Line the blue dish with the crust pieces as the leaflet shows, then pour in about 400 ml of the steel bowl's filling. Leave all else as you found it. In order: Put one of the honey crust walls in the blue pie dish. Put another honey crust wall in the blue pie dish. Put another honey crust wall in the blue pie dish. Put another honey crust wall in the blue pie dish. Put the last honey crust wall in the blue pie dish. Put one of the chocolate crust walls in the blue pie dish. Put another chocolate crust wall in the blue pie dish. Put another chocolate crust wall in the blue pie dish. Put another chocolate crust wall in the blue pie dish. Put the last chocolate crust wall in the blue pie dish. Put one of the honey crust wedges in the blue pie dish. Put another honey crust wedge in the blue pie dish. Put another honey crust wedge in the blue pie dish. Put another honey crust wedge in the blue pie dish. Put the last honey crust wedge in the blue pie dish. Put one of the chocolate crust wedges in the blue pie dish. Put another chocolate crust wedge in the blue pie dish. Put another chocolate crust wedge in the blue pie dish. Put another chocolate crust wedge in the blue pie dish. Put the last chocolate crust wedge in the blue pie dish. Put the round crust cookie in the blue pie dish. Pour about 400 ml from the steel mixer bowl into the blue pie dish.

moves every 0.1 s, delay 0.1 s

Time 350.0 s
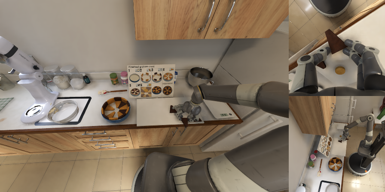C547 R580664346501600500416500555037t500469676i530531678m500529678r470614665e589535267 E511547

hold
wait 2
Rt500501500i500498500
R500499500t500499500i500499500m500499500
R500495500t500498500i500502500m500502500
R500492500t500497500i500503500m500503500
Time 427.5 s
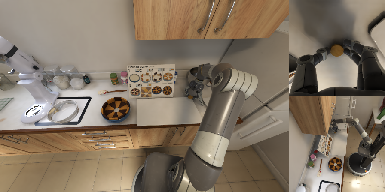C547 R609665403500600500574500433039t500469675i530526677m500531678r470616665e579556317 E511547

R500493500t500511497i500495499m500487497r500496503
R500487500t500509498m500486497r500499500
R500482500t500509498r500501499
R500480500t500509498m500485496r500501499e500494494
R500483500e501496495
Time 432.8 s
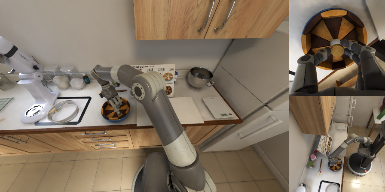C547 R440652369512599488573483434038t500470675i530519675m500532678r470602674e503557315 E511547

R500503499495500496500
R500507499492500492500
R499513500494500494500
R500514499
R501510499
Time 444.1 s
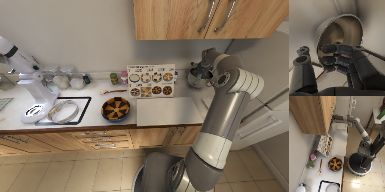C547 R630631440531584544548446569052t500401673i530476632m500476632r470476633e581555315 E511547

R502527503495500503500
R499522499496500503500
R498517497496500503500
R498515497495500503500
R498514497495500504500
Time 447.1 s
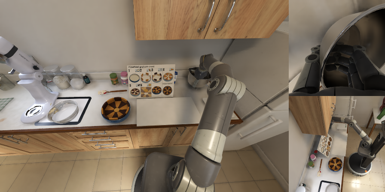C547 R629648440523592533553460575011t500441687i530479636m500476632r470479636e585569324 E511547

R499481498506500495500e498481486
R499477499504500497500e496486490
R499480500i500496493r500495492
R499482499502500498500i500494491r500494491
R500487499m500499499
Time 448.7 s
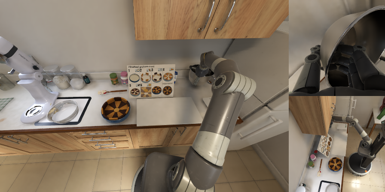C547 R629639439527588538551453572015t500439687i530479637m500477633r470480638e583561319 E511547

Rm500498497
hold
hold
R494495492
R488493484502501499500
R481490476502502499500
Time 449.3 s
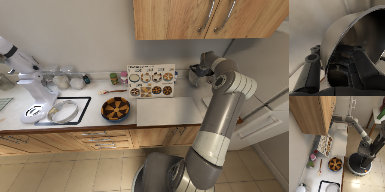C547 R628639438527588538551453572014t500439687i530479637m500477632r470480638e582560317 E511547

R477488471502502498500i500496493m500499500r500494492
R472488465501503498500i500494491m500499499r500494491
R468487460501504499500
R466487457501504499500m500498498
R465487456501503499500m500498497
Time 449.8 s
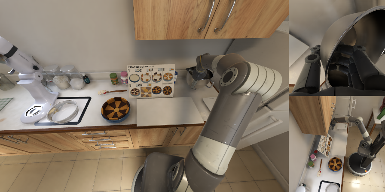C547 R615635421530587538554452569014t500439687i530479637m500477633r470481638e573543303 E511547

R465487456500503499500m500498496
R465487457500504499500
R463488459500504500500
R460488460500504500500
R458488463500504499500
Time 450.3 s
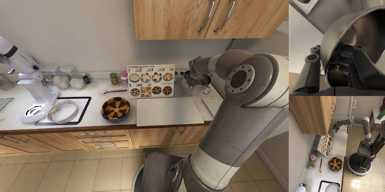C547 R596630398532587536559452565014t500439687i530479637m500476633r470480638e558529284 E511547

R456489466500505499500
R453490469500505499500
R452491472500504500500
R450491475499504500500
R448492478499505500500
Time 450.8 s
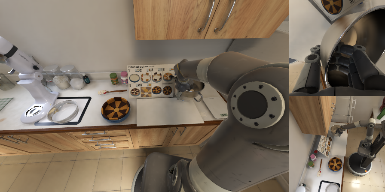C547 R571626380534588533564452560014t500439687i530479637m500477632r470480638e546524267 E511547

R446493483499505500500
R445493485499504500500
R445494488500504500500
R444495490500505500500
R444495492499505500500
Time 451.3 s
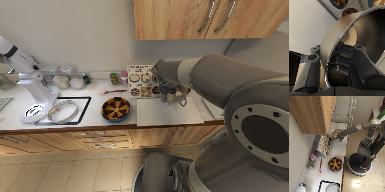C547 R542624370535589529570455555014t500439687i530479637m500476632r470480638e542523262 E511547

R444495494499504500500
R444495494500504500500
R444495493500504500500e496506529
R444495493499505500500e495508532
R445495494500505500500e490510531
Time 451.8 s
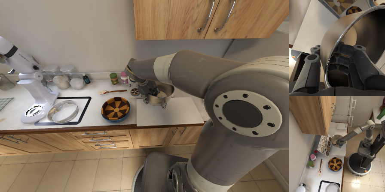C547 R511623366535591524576458550014t500439687i530479637m500476632r470480638e540525274 E511547

R445496493500504501500e485511530
R445495492499504501500e483512529
R446494493499504502500e480513527
R446494493498504504500e479513525
R446494492497503506500e480514523
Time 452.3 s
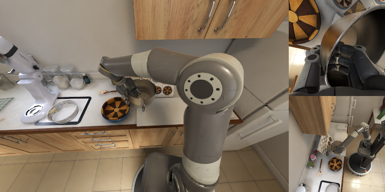C547 R480622362533593518582463544014t500439687i530479637m500477632r470480638e532531291 E511547

R446493493497503507500e480515520
R447492494496503509500e481515518
R447492493495504511500e483514517
R449491494494504514500e487514516
R450490495494503516500e491513514
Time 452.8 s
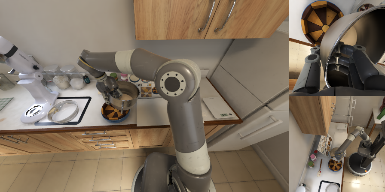C547 R449620359517598508590481540014t500439687i530479637m500476632r470480638e522540303 E511547

R455490496494502517500e496510513
R461490496494502517500e502508512
R467491497494502518500e508506511
R471491498494502518500e512505510
R474491498494502518500e514505511
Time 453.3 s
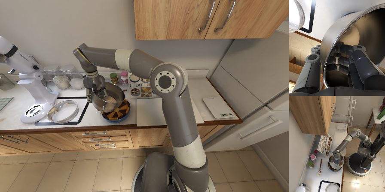C547 R424617356485599495592515535012t500441687i530479637m500476632r470481637e520546311 E511547

R477492499494501518500e516505511
R481492499494501517500e517505510
R484493500495501515500e516505510
R488493500497501512500e514504508
R492494499498501510500e512503506
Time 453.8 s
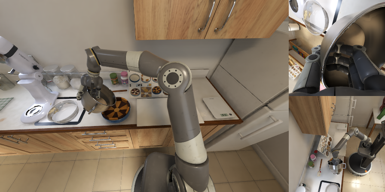C547 R410615356456588485584547529010t500443687i530479637m500476632r470481637e527550317 E511547

R496494499498501507500e509502503
R499495500499500504500i500495492m500499500r500494493e505501501
Ri500494491r500494492e502499500
R501495500500500501500m500499501r500494491
R502495499m500499500
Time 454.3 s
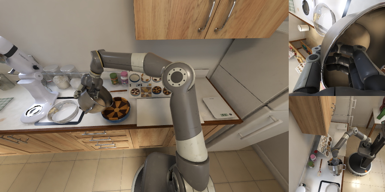C547 R407615356447583483578556527009t500445687i530480637m500477633r470482637e531551320 E511547

R502496499499500500500m500498499r500494491
Rm500498497
hold
Ri500495494m500500498r500494495
Ri500494491m500499497
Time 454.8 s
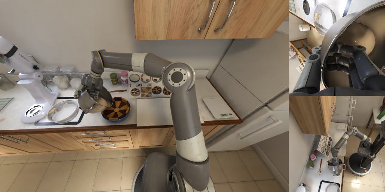C547 R407615356446582482578557526008t500445687i530480636m500476633r470483637e531552320 E511547

R503496499m500499496
Rm500498495
Rm500497494r500494494
R502497499r500494493
hold
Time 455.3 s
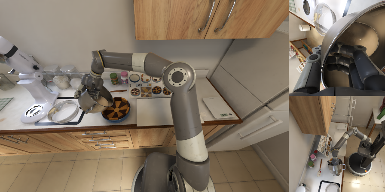C547 R407614356446582482578557526008t500446687i530480636m500477633r470483638e531551320 E511547

hold
hold
hold
hold
hold
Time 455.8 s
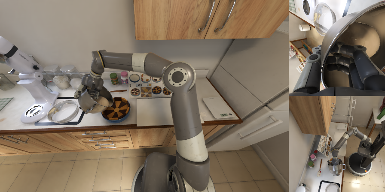C547 R407615355446582482578557526008t500446687i530480636m500477632r470483638e531551320 E511547

hold
hold
hold
hold
hold
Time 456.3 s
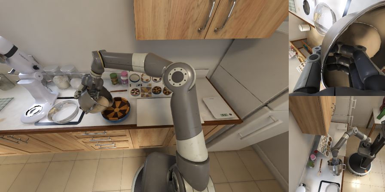C547 R407615355446582482578557526008t500446687i530480636m500477632r470483638e531551320 E511547

hold
hold
hold
hold
hold
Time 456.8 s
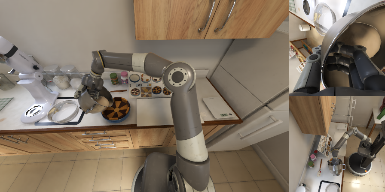C547 R407615355446582482578557526008t500446687i530480636m500477632r470483638e531551320 E511547

R503496500499500503500
R505496501498500506500
R508497502498500507500
R508497502498500508500
R509497501496500510500
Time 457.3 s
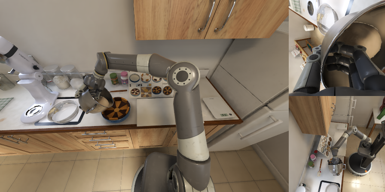C547 R409615356440577480573564525008t500446687i530480636m500477632r470483638e537552322 E511547

R511497502496500511500
R513497504496500512500
R513497503496500513500
R513498503495500513500
R513498503495500513500
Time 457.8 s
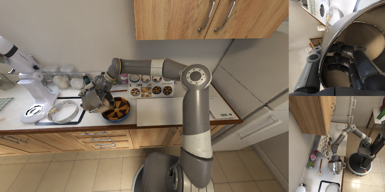C547 R413614357424561475557580519006t500448688i530480636m500477632r470483638e552559328 E511547

R514496504496500513500
R516494504496500513500
R516493504496499513500
R514492504496499512500
R511492503496500509500
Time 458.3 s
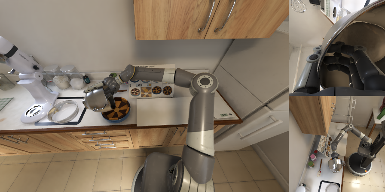C547 R420613360412538471536592512005t500449688i530481636m500477632r470484638e569575335 E511547

R509493501497500507500
R508494501498500507500i500494496m500498500r500494496
R508495502498500506500m500497500
R508495502498500506500m500496499
R507494501498499506500m500495497r500493494
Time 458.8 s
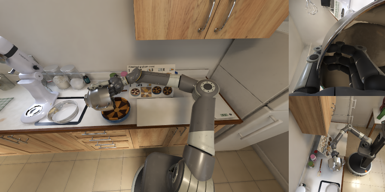C547 R425610361408524470523597507004t500450688i530481636m500478634r470484639e577586337 E511547

R507495501498499505500i500494494m500494495
R507496502498500505500i500494492m500494493
R508495501498500506500
R508495501498500506500
R507496501499500506500
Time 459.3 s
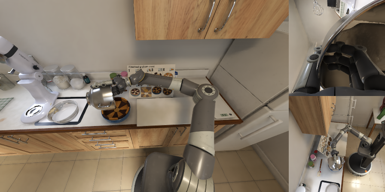C547 R429609363406514469514599504003t500451688i530481636m500478635r470485639e581594338 E511547

R507497502499500506500
R507496502498500506500
R507496501498500506500
R507496501498500506500
R508496501498500506500
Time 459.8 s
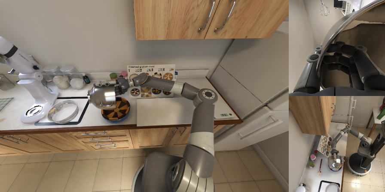C547 R432608364405504469504600502003t500451688i530481636m500478635r470485639e585603338 E511547

R508497502498500506500
R508497501498500506500e506526500
R507497501498499506500e503526501
R507497501498499506500e503522500
R508497502498500506500e505519500
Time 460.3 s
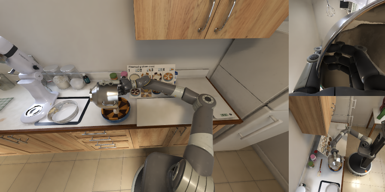C547 R436607365405494469494600498003t500451688i530481636m500478635r470485639e588613338 E511547

R508498502498500506500e505518498
R508497502498500506500e502519499
R507497501498500506500e503520498
R507498501498500507500e502521498
R508499501498500507500e501521498
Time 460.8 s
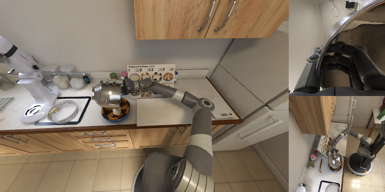C547 R440606366406484469485599495003t500451688i530481636m500478635r470485639e591622337 E511547

R508499502498500506500e501518498
R507498502498500506500e500518498
R507498501498500506500e499520498
R507499501498500507500e500520497
R508499501498500507500e500518497
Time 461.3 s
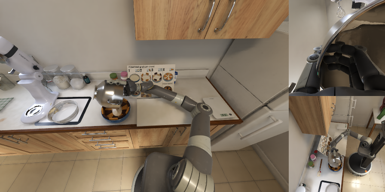C547 R445607368408474470476597492003t500451688i530481636m500478634r470485639e592632336 E511547

R508499502498499506500e499519497
R507499502498499506500e498520497
R506499501498500507500e499519496
R506499501498500507500e498519496
R507499501498500507500e497519496
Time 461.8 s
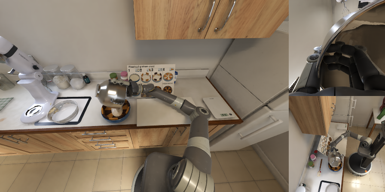C547 R449607369411465471466594489003t500451688i530481636m500478634r470485639e592640334 E511547

R507499502498500507500e497518496
R507498502498500506500e497518496
R506498501498500506500e497515497
R505498501498500506500
R504498500498500505500
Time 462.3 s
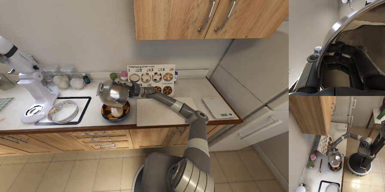C547 R453607370415456472458590486003t500451688i530481636m500478634r470485639e591648332 E511547

R503497500498499505500i500494495m500498497
R502497499499499505500m500497495r500493494
Rm500496493
Rm500495491
hold
